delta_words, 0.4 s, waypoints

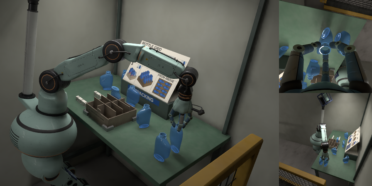R 252 638 1019, 0 100 0, -92 0 -39, 27, tips 0 -23 146, 18 10 146, -18 11 146. Base. Camera 805, 4 43 90, 99 -10 0

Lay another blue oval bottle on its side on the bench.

R left 35 up 43 away 45 tipaway 2 ccw 22 tipleft 11 close 15t500507497i491495496m510494495 B500501500
